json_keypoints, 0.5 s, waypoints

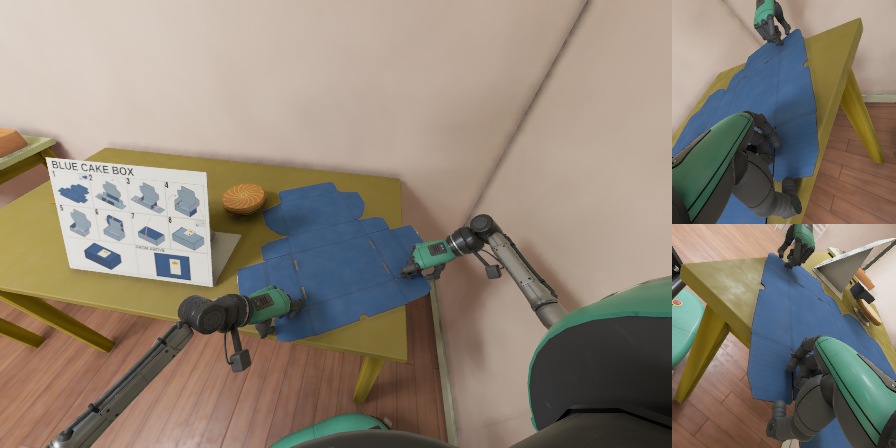R 393 -370 -2, 3 9 -100, 27 96 10, 25, tips 16 19 107, 16 75 108, 6 44 75, -10 40 66, -22 39 60. L 380 6 0, 3 -9 -100, -34 94 -10, 25, tips 15 -18 107, 17 -73 107, 6 -44 75, -10 -40 66, -22 -39 59. Base. Head -18 42. Camera 107 -26 591, 67 -23 -71, -31 -95 2
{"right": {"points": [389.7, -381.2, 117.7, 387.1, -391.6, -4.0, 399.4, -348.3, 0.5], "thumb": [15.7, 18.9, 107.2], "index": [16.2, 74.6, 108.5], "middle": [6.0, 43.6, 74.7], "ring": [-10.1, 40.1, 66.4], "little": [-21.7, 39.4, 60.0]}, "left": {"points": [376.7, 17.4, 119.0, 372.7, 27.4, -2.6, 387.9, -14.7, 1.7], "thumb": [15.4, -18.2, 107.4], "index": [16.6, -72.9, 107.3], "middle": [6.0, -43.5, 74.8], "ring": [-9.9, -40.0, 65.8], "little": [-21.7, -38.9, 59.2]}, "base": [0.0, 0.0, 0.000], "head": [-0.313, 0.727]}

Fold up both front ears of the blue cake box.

{"right": {"points": [336.3, -352.3, 119.5, 335.9, -353.3, -1.3, 345.5, -328.1, 1.5], "thumb": [17.0, 23.6, 105.5], "index": [17.2, 69.8, 106.5], "middle": [6.0, 43.6, 72.2], "ring": [-10.1, 40.1, 64.9], "little": [-20.9, 39.4, 58.5]}, "left": {"points": [355.0, 39.8, 122.1, 354.3, 42.0, 1.2, 362.1, 13.2, 4.4], "thumb": [18.5, -24.6, 105.0], "middle": [5.8, -43.1, 74.4], "ring": [-9.9, -40.0, 65.7], "little": [-20.8, -39.1, 60.0]}, "base": [0.0, 0.0, 0.001]}
